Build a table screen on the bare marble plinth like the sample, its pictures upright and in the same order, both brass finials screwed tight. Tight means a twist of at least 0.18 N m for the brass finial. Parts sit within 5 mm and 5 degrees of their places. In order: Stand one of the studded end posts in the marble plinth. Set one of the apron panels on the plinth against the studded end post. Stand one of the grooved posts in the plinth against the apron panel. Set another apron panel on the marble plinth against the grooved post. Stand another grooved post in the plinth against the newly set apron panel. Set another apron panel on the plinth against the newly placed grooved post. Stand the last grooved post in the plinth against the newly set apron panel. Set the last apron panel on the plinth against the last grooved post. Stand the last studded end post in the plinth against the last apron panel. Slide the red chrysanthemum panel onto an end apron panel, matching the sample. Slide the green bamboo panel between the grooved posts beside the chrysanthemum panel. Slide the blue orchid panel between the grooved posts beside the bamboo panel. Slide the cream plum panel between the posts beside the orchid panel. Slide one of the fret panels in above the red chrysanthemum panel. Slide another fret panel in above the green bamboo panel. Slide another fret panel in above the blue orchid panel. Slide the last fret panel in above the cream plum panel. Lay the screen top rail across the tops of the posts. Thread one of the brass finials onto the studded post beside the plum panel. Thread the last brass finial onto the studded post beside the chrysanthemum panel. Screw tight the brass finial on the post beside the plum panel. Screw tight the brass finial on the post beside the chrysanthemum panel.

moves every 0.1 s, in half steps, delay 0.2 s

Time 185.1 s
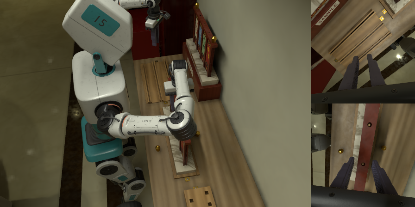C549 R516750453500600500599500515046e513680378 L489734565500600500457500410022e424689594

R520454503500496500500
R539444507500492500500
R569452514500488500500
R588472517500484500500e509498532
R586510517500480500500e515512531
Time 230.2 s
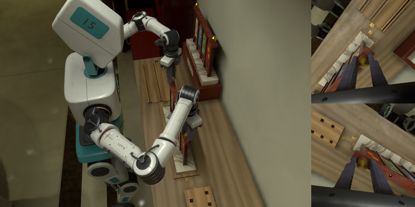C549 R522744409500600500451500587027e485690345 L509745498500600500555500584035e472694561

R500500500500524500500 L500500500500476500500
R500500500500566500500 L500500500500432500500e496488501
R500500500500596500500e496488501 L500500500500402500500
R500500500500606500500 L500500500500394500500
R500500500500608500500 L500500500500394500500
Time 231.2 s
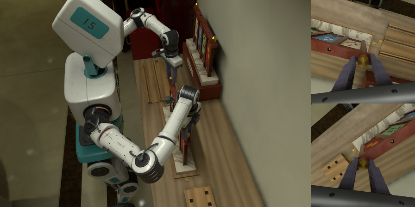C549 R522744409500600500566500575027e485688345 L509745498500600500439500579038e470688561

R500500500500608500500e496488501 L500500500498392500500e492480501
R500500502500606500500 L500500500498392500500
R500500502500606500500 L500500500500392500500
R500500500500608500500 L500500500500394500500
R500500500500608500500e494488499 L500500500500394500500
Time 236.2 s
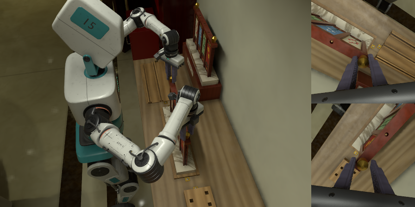C549 R522744409500600500562500578038e485688345 L509745498500600500443500582027e470689562

R500500500500394500500e502506500 L500500498500608500500
R500500500500394500500 L500500500500608500500e502508500
R500500500500392500500 L500500500500608500500
R500500500500416500500 L500500500500584500500
R500500500500460500500 L500500500500540500500
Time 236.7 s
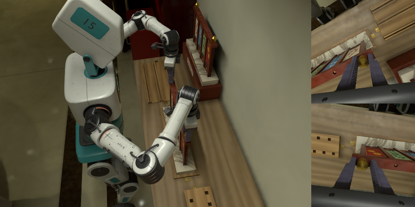C549 R522744409500600500477500597038e485689345 L509745498500600500529500596027e471692561

hold
hold
R500500500500500500462 L500500500500500500511
hold
hold
hold
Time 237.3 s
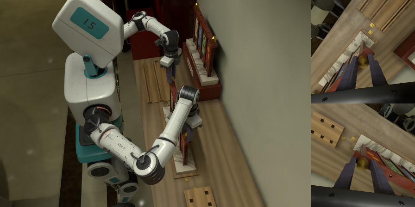C549 R522744409500600500451500587038e485690345 L509745498500600500555500584027e472693561

hold
hold
R500500500500508500500 L500500500500492500500
R500500500500546500500 L500500500500456500500
R500500500500586500500e498490502 L500500500500416500500
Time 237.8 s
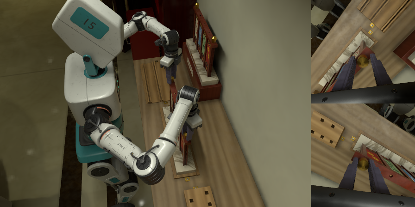C549 R522744409500600500453500588027e485690345 L509745498500600500553500585038e472693561

R500500500500602500500 L500500500500396500500
R500500500500606500500 L500500500500392500500
R500500500500608500500e496490501 L500500500500392500500e496480499
R500500500500608500500 L500500500500394500500
R500500500500606500500 L500500500500394500500
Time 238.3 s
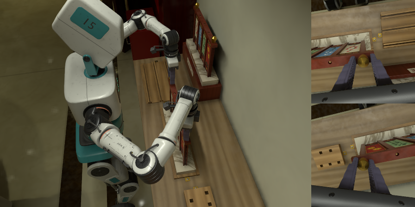C549 R522744409500600500541500591027e485688345 L509745498500600500465500594038e471690561

R500500500500606500500e496488501 L500500500500392500500
R500500500500608500500 L500500500498392500500
R500500502500608500500 L500500500498394500500e492480501
R500500502500606500500 L500500500500394500500
R500500500500606500500 L500500500500392500500
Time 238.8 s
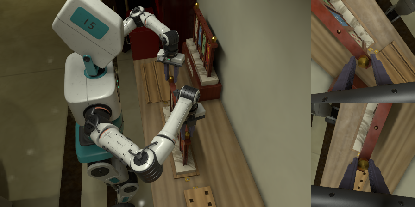C549 R522745409500600500597500524027e484686345 L509745498500600500405500531038e470687561

R500502500500608500500e494488499 L500500500500392500500
R500502500500608498500 L500498500500394500500
R500502500500606498500 L500500500500394500500
R502500500500606500500 L500500500500392500500e490478496
R502500500500608500500e495486503 L500500500500392500500
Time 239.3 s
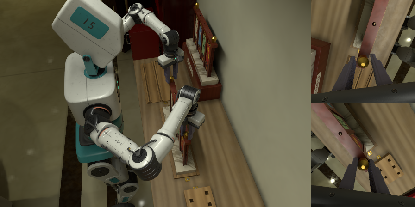C549 R522745409500600500566500425027e483683345 L509745498500600500430500429038e468681561

R500502500500608498500 L500500500500394500500
R500502500500606498500 L500500500500394500500
R500502500500606500500e495486503 L502500500500392500500
R502502500500608500500 L502500500500392500500
R500502500500608500500 L500500500500392500500
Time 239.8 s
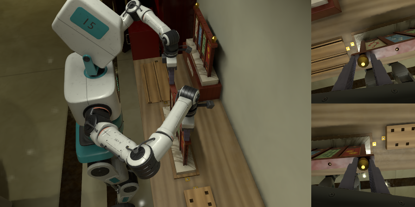C549 R522745409500600500472500404027e482680346 L509745498500600500523500403038e466675559

R500502500500608500500 L500500500500394500500e488472490
R500502500500606500500e493484503 L500500500500394500500
R500502500500606500500 L500498500500394500500
R500502500500600500500 L500500500500400500500
R500500500500564500500 L500500500500438500500
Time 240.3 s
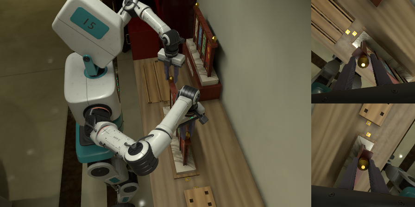C549 R522745409500600500404500473027e480676347 L509745498500600500594500467038e463668557

L500500498500478500500
hold
hold
R500500500500500500511 L500500500500500500491
hold
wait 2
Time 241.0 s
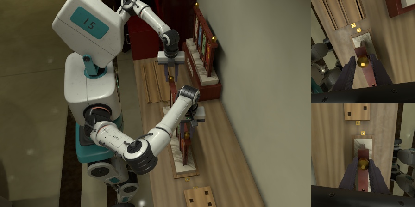C549 R522745409500600500400500501027e480676347 L509745498500600500600500495038e462666556

L500500500500500500491
L500500500500500500491
hold
hold
R500500500500492500500 L500500500500508500491
R500500500500456500500 L500500500500546500500
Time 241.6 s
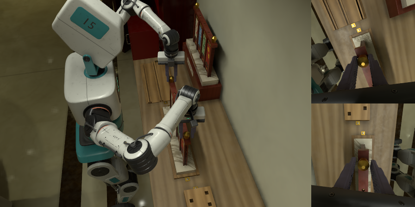C549 R522745409500600500400500500038e480676347 L509745498500600500600500495027e462666556

R500500500500416500500e502508498 L500500502500588500500
R500502500500396500500 L500500500500606500500
R500500500500394500500 L500500500500610500500
R500500500500394500500e505512497 L500500500500610500500
R500500500500392500500 L500500500500610500500
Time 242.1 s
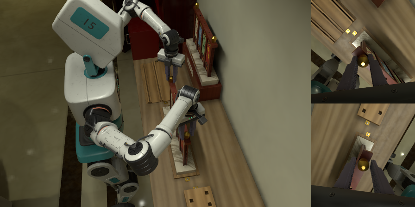C549 R522745409500600500419500442038e481679346 L509745498500600500577500436027e464672558

R500500500500392500500 L500500500500610500500
R500502500500394500500e504510499 L500500500500612500500e507518505
R500500500500394500500 L500500500500612500500
R500500500500392500500 L500500500500610500500
R500500498500392500500e502510498 L500500500500610498500
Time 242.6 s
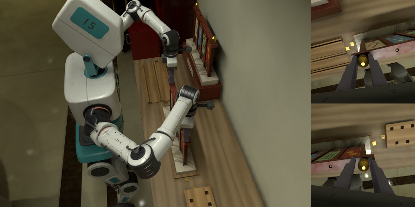C549 R522745409500600500505500400038e482682346 L509745498500600500483500401027e467678560

R500500500500394502500 L500500500500610498500
R500500500500394502500 L500500500500610500500e506514501
R500500500500394500500 L502500500502610500500
R500500500500394500500 L502500500500610500500
R500500500500392500500e502508498 L500500500500612498500
